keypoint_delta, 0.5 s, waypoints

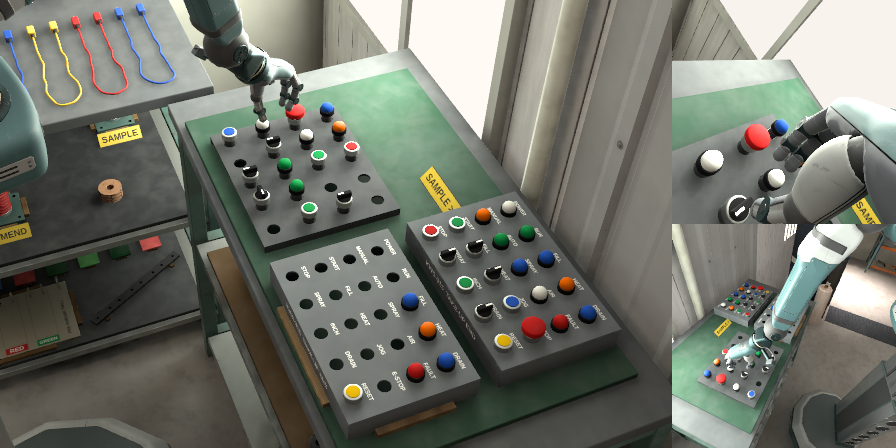R -90 1142 1390, 0 100 0, 70 0 72, 40, tips 15 19 125, 21 74 125, 4 74 126. Camera 1276, 2 72 69, 100 -2 0

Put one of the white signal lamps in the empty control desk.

R473563546498499494497500508t500500500i500500500m500501500
